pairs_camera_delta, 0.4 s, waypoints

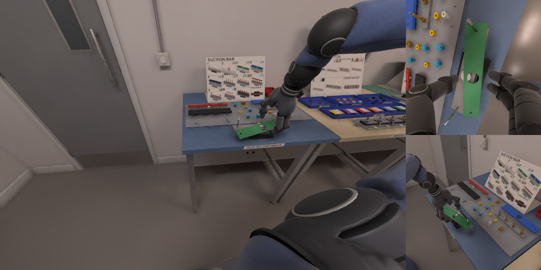R 296 -59 624, 0 51 86, 30 82 -49, 62, tips 0 -43 176, 15 41 178, -15 41 178. Base. Camera 427, 0 -78 -63

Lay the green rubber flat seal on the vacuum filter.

position x=+15 y=+2 z=+11 rotation rx=+1.1 ry=-0.1 rz=+0.1 grip=-1 thumb thumb_x=+0 thumb_y=+0 thumb_z=+0 index index_x=+0 index_y=+0 index_z=-1 middle middle_x=+0 middle_y=+0 middle_z=+0 | base forward=+0 left=+0 turn_left=+0.0
